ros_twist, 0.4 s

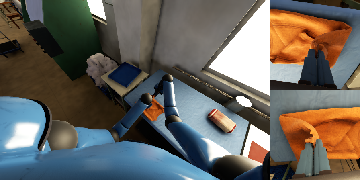R 580 -100 955, -7 22 -97, -60 -79 -13, 6. L 462 -19 956, 29 -3 -96, 59 79 15, 5. Base. Head 10 55. Camera 101 12 1682, 56 10 -82, 18 -98 0

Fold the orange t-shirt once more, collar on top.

right_twist: {linear: {x: -0.039, y: -0.051, z: -0.061}, angular: {x: 0.10, y: -0.07, z: -0.02}}
right_gripper: {position: 0.007}
left_twist: {linear: {x: -0.041, y: -0.052, z: -0.061}, angular: {x: 0.10, y: -0.08, z: -0.03}}
left_gripper: {position: 0.000}
cmd_vel: {linear: {x: 0.000, y: 0.000}, angular: {z: 0.000}}
head: {pan: 0.00, tilt: 0.00}
